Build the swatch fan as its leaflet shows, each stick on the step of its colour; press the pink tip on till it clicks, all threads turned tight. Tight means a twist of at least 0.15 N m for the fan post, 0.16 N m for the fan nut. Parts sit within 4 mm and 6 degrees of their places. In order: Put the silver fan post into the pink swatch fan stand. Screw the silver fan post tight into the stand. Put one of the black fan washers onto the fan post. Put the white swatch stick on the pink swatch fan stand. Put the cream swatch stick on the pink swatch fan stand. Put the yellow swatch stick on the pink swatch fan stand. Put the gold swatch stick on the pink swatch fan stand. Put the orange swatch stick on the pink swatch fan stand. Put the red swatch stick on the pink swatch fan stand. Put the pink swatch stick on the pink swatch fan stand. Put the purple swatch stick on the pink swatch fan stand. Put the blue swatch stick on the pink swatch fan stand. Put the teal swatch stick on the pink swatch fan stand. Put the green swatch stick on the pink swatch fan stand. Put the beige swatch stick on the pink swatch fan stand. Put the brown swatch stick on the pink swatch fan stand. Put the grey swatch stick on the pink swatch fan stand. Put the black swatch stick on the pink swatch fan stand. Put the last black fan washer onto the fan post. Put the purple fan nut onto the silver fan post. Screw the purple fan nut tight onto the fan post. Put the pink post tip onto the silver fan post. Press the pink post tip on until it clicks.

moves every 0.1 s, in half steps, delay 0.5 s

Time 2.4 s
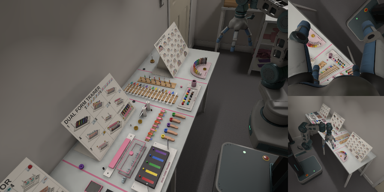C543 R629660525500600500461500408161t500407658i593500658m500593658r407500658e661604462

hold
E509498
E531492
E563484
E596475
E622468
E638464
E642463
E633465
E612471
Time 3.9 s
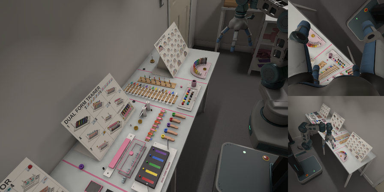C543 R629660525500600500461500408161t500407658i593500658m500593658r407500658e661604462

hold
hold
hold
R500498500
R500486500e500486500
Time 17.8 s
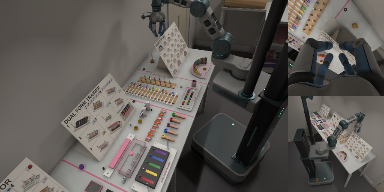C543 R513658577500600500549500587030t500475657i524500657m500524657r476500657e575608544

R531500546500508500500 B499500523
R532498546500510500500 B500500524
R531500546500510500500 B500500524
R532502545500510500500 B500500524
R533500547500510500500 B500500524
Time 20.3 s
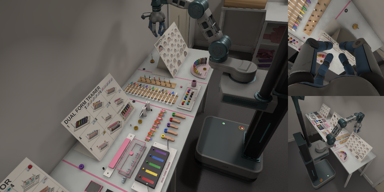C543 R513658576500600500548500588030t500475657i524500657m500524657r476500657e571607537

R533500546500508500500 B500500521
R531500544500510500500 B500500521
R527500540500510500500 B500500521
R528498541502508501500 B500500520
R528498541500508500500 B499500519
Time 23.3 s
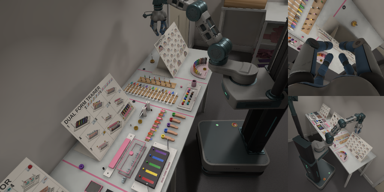C543 R516658580500600500551500586030t500475657i524500657m500524657r476500657e569610535

R506500501 B503500499
R510500499 B505500498
R514500496 B507500497
R518498496 B509500496
R521500495 B511500495
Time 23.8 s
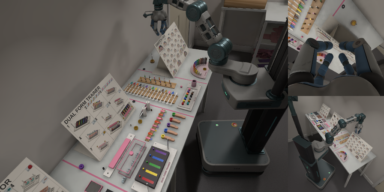C543 R516658581500600499551501586030t500475657i524500657m500524657r476500657e569611535

R523500494 B512500495
R523500492e528480490 B514500495
R523500490500498500500e528482490 B515500494
R525500490e524484483 B515500494
R524500488500498500500e518486478 B515500495
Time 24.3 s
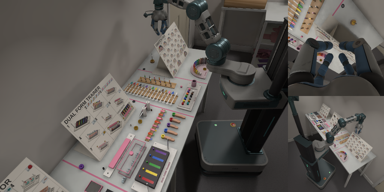C543 R517658582500600500552501585030t500475657i524500657m500524657r476500657e569608534

R523500485500498500500e514486476 B515500495
R521500486500498500500e515486479 B514500495
R521500490500498500500e515488483 B513500495
R520500490500498500500 B512500496
R516500490 B511500496
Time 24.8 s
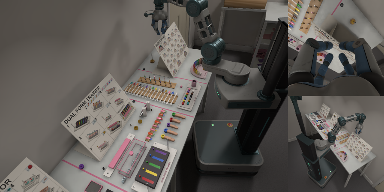C543 R517658583500600500553500585030t500475657i524500657m500524657r476500657e568603533

R511500490500498500500 B509500497
R508500493 B507500498
R505500494498498499500 B505500499
hold
R499498497
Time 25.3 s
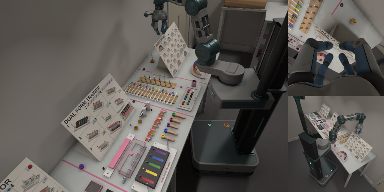C543 R517658582500600500553500585030t500475657i524500657m500524657r476500657e566600529

R500498496
R499500497
hold
hold
hold
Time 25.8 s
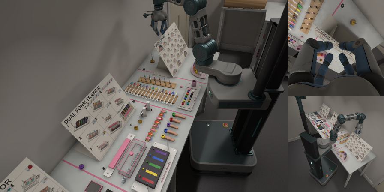C543 R517658582500600500552500585030t500475657i524500657m500524657r476500657e564599528

hold
E493502
E473506
E443512
E411519
E383526
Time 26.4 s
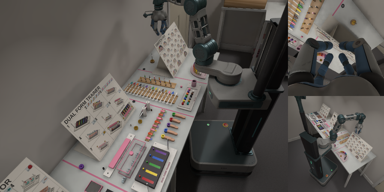C543 R516658581500600500552500585030t500475657i524500657m500524657r476500657e564599528

E363530
E350533
E347534
E354532
E370529
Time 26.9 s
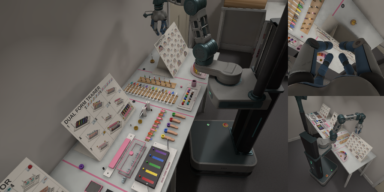C543 R516658581500600500552500585030t500475657i524500657m500524657r476500657e564599528

E394523
E425516
hold
hold
hold
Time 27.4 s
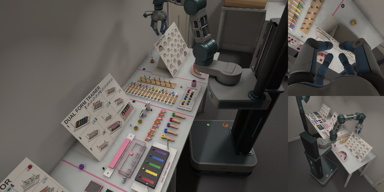C543 R516658581500600500552500585030t500475657i524500657m500524657r476500657e564599528

hold
hold
hold
hold
R495500504500494500500
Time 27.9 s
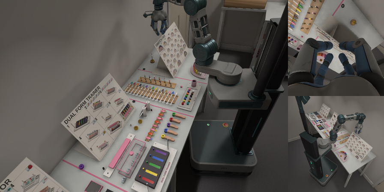C543 R516658581500600500552500585030t500475657i524500657m500524657r476500657e564599528

R486500510500488500500
R475500519500478500500
R465502529502468501500
R456508542502454501500
R452516552500444500500
R453530557500440500500
R456546559500440500500
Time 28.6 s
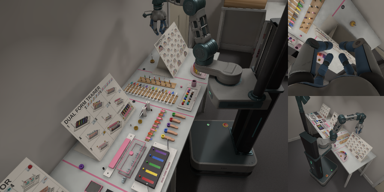C543 R514658583500600500547500588030t500475657i524500657m500524657r476500657e564600530

R467562555499446502500
R477576550500456503500
R488584541502470501500
R495588531502480501500
R497594525502488501500
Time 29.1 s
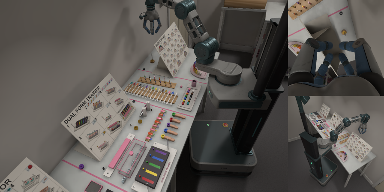C543 R501664597501600500496500600030t500475657i524500657m500524657r476500657e551613547

R500592517502494501500
R502584511502496501500
R503574507
R502560504
R502548501
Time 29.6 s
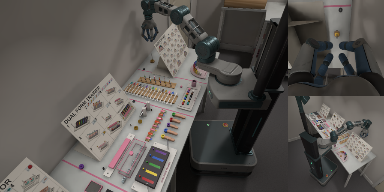C543 R498684606500600500470500595030t500475657i524500657m500524657r476500657e548622554

R500530500
R500518500
R500508500
hold
hold
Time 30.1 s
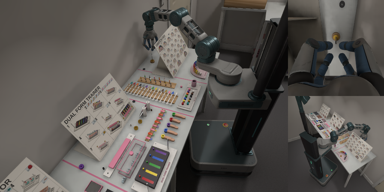C543 R498706609500600500467500595030t500475657i524500657m500524657r476500657e547626557

R500508500
R500520500
R500534500
R500542500
R500542500
R500536500
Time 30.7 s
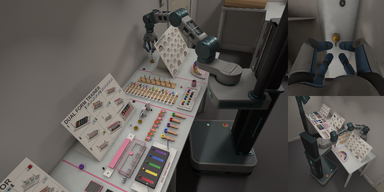C543 R498708609500600500467500595030t500475657i524500657m500524657r476500657e547626557

R500524500500500500500
R500514500
R500506500
hold
hold
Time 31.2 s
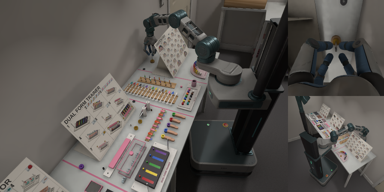C543 R498717609500600500468500595030t500475657i524500657m500524657r476500657e545630558

hold
Rt500505500i496500500m500495500r504500500
hold
Rt500505500i496500500m500495500r504500500
Rt500505500i496500500m500495500r504500500
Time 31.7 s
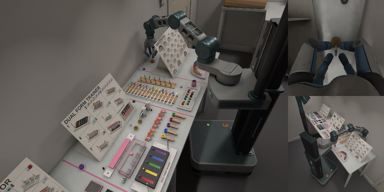C543 R498721609500600500468500595030t500475657i524500657m500524657r476500657e545631559

Rt500505500i496500500m500495500r504500500
Rt500505500i496500500m500495500r504500500
Rt500505500i496500500m500495500r504500500
Rt500505500i496500500m500495500r504500500
Rt500505500i496500500m500495500r504500500
Rt500505500i496500500m500495500r504500500
Rt500501500i495500500m500497500r505500500
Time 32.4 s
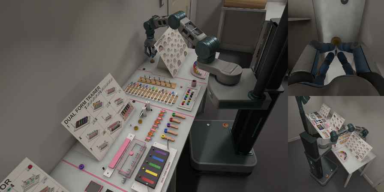C543 R498721609500600500468500595014t500484657i518500657m500516657r482500657e545631559

Rt500500499i495500500m500500499r505500500
Ri494500500r506500500
Ri493500499r507500499
Rt500503499i496500498m500495498r505500498
Rt500506497i492500494m500489495r508500494
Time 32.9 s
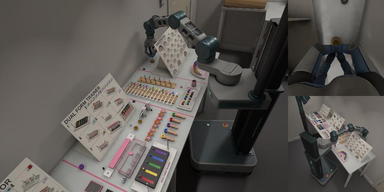C543 R498721609500600500468500595003t500489658i513500658m500511659r487500658e545631559

Rt500509495i487500491m500485493r513500491
Ri486500492
R500492500t500508496i487500493
R500482500
R497464493
